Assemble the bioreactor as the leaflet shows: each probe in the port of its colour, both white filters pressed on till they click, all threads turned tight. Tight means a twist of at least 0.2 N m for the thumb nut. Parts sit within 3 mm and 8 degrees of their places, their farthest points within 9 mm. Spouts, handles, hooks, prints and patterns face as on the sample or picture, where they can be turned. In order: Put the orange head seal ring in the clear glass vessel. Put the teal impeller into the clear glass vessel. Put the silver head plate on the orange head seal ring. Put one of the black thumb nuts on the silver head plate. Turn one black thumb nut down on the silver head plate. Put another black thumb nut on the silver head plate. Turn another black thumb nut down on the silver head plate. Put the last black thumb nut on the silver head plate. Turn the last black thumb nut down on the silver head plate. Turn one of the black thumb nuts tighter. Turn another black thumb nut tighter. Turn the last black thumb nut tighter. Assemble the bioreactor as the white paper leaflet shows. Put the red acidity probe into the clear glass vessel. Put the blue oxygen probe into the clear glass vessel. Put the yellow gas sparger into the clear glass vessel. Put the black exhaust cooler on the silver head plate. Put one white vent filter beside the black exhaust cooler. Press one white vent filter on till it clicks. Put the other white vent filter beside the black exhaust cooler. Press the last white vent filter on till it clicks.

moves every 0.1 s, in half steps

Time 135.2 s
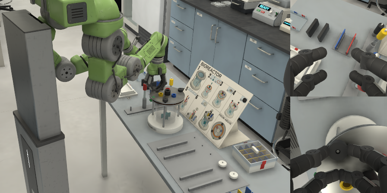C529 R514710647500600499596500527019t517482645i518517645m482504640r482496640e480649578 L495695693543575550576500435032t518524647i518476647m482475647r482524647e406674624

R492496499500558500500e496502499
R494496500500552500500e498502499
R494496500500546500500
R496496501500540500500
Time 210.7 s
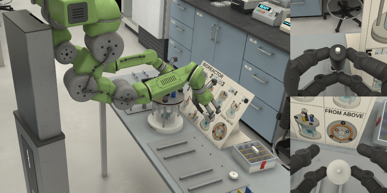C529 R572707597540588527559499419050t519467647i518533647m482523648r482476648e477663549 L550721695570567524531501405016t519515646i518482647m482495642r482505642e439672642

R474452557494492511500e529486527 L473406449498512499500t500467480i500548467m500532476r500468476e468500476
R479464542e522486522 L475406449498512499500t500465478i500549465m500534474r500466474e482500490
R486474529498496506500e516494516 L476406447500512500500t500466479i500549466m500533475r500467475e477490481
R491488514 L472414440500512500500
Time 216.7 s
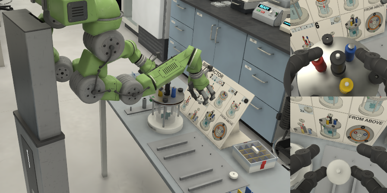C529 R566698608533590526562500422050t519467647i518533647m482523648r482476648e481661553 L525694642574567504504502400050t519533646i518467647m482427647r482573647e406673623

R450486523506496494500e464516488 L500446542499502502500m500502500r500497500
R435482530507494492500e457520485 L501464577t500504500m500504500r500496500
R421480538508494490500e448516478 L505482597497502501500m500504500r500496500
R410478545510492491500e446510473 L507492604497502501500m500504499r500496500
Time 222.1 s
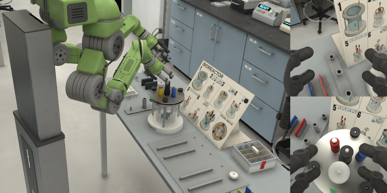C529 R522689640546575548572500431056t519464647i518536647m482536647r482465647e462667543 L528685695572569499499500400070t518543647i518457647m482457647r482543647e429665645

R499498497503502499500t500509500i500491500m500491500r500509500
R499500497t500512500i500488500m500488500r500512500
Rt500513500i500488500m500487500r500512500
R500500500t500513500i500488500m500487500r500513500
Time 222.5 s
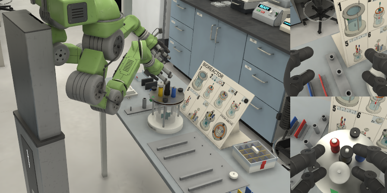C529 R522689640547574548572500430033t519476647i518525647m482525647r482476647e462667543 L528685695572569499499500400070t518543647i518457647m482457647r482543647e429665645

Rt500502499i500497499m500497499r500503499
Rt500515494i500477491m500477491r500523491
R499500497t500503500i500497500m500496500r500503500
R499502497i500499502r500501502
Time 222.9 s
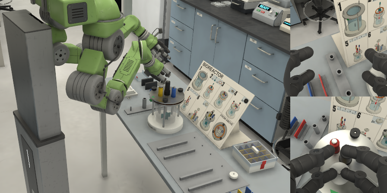C529 R522689640547574548572500430004t519489644i518509643m482508643r482492643e462668543 L528685695572569499499500400070t518543647i518457647m482457647r482543647e429665645

Rt500506498i500491497m500491497r500509497
R500500500t500499501i500501501m500503501r500497501
R500502500
R499506497i500507503m500508503r500492503
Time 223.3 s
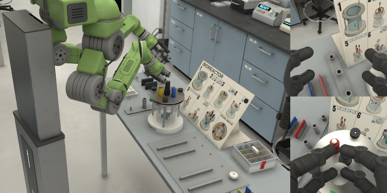C529 R522690640547574548572500430007t519488646i518511645m482511645r482489645e462668543 L528685695572569499499500400070t518543647i518457647m482457647r482543647e429665645

R499510497r500496502
R499516497t500499500
R499522496m500505502r500497502
R502528494r500496502
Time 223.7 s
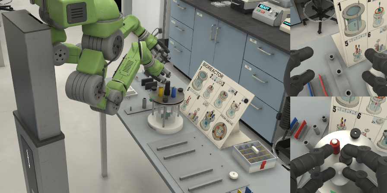C529 R522690640547573549572500430012t519486647i518514646m482513646r482487646e462668543 L528685695573569499499500400070t518543647i518457647m482457647r482543647e429665645

R502534494m500505502
R503536492r500495502
R503536492m500506503
hold
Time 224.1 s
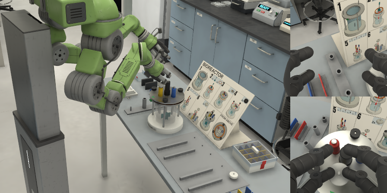C529 R522690640547573550572501430013t519486647i518514646m482512645r482487645e462668543 L528685695573569499499500400070t518543647i518457647m482457647r482543647e429665645

R502536494m500507504r500495503
Rm500508504
R502534494m500509504
R501524496r500495503
R499514497m500510504
R499506497m500511504r500494503
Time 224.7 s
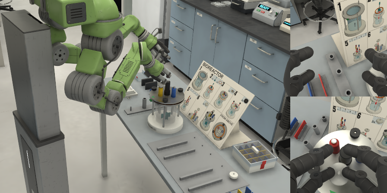C529 R522690640547573549572501430013t519486647i518514646m482512646r482487646e462668543 L528685695573569499499500400070t518543647i518457647m482457647r482543647e429665645

R501498498m500511504r500494503
R499484497r500493503
R499474497
R497468497m500496498r500501499
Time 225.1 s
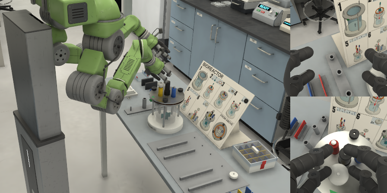C529 R522687640547574548572500430013t519486647i518514646m482522649r482481649e462667544 L529685695572569499499500400070t518543647i518457647m482457647r482543647e429665645

R497472497m500493497r500504498
R498482499r500504498
Rm500496499r500503499
hold
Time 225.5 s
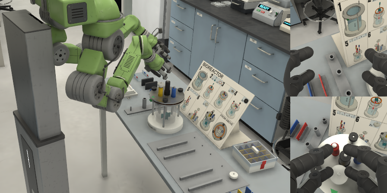C529 R522684640547574548572500430013t519486647i518514646m482516647r482484647e463666545 L528685695572569499499500400070t518543647i518457647m482457647r482543647e429665645

R499500497
R501500496t500496500i500504500m500503500r500497500
R513504487499500502500t500491500i500509500m500509500r500491500
R527508477496502505500t500486500i500514500m500514500r500486500
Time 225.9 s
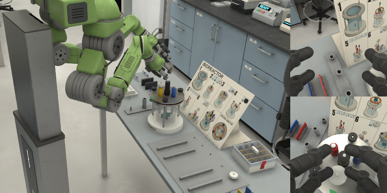C529 R524684639546574548572500430020t519482647i518518646m482518647r482482647e463666544 L528685695572569499499500400070t518543647i518457647m482457647r482543647e429665645

R543514466494504506500t500485500i500515500m500515500r500485500
R557516458493506508500t500490500i500511500m500511500
R571522448492506510500
R579526443490506511500
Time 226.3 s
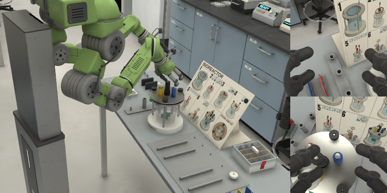C529 R535688631543579543569501428049t519467647i518532646m482532647r482468647e465665546 L528685695572569499499500400070t518543647i518457647m482457647r482543647e429665645

R582526439488508511500
R583524438488508511500
R583526438490508511500
R579526436490508509500
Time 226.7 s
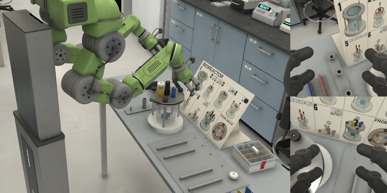C529 R553694618538586534565501424050t519467647i518533646m482533647r482467647e472663550 L528685695572569499499500400070t518543647i518457647m482457647r482543647e429665645

R575528431492508506500
R568530424495508502500
R560534419498508499500
R551536414499508496500
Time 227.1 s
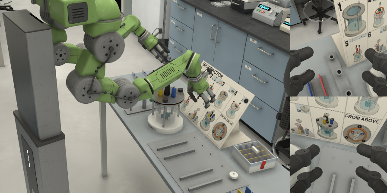C529 R568701602536589529561501421050t519467647i518533646m482533647r482467647e478664550 L528685695572569499499500400070t518543647i518457647m482457647r482543647e429665645

R541538411503508492500
R536538407503508491500
R534538406506508489500
R534538406506508489500
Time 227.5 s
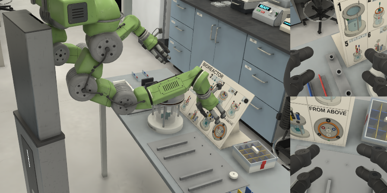C529 R577709583543586529557500418050t519467647i518533646m482533647r482467647e477668545 L528685695572569499499500400070t518543647i518457647m482457647r482543647e429665645

R534540406506508489500
R534538406506506489500
R534538406506506489500
R534538408506506489500
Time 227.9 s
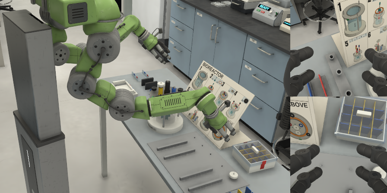C529 R585717563550581531553500415050t519467647i518533646m482533647r482467647e477672542 L528685695572569499499500400070t518543647i518457647m482457647r482543647e429665645

R534538408506508489500
R533538412506506489500
R526532424503506491500
R521528439503504492500
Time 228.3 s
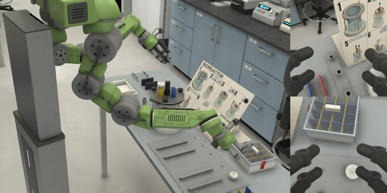C529 R592725545556576532550500413050t519467647i518533646m482533647r482467647e481674538 L528685695572569499499500400070t518543647i518457647m482457647r482543647e429665645

R513528462502504494500
R505526480
R499514496
hold
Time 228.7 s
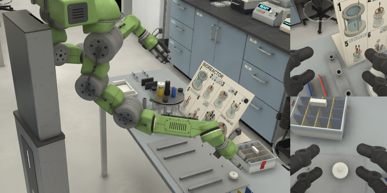C529 R595730540559574532548500412050t519467647i518533646m482533647r482467647e483676536 L529685695572569499499500400070t518543647i518457647m482457647r482543647e429665645

hold
hold
hold
R498500499
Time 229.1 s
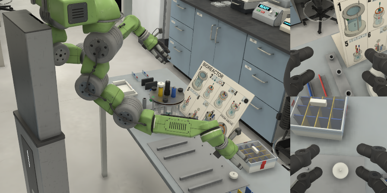C529 R595730540559574532548500412050t519467647i518533646m482533647r482467647e483676536 L528685695572569499499500400070t518543647i518457647m482457647r482543647e429665645

R502514501
R506532502
R508548503
R508554503
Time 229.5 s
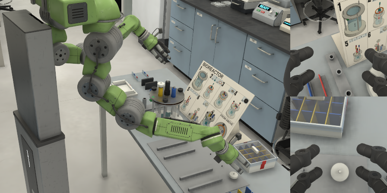C529 R596738540559574532548500412050t519467647i518533646m482533647r482467647e485677536 L528685695572569499499500400070t518543647i518457647m482457647r482543647e429665645

R504552501
R502544501
R500536500
R497530501500498500500
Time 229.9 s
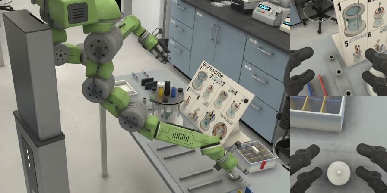C529 R597748540559574532548500412050t519467647i518533646m482533647r482467647e488679536 L529685695572569499499500400070t518543647i518457647m482457647r482543647e429665645

R497516501
R498504499
hold
hold
Rm500492500r500508500
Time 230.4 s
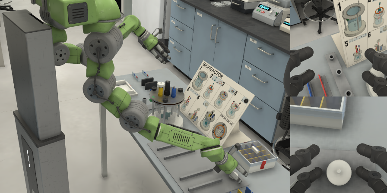C529 R597749541558574533549500413050t519467647i518533646m482533647r482467647e488679535 L529685695572569499499500400070t518543647i518457647m482457647r482543647e429665645

Rm500485500r500515500
hold
hold
Rm500489498r500511498
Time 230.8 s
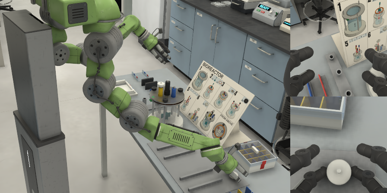C529 R597749541558574533549500413050t519467647i518533646m482524648r482476648e488679535 L528685695572569499499500400070t518543647i518457647m482457647r482543647e429665645

Rm500487498r500516496
hold
Rm500487497
Rr500514496
Rm500486496
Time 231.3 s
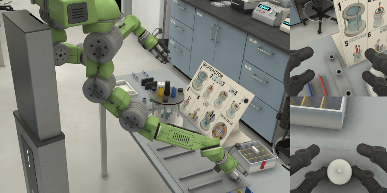C529 R597749541558574533549500413050t519467647i518533646m482524649r482478648e488679535 L528685695572569499499500400070t518543647i518457647m482457647r482543647e429665645

hold
hold
R498482499
R497464501
R496448505e486500504 Le502498501
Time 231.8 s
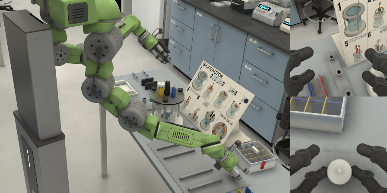C529 R597745541558574533549500413050t519467647i518533646m482524649r482478648e487679536 L529685695572569499499500400070t518543647i518457647m482457647r482543647e429665645

R491444514
R485444531499498504500
R477446549496496505500
R470446570496496507500
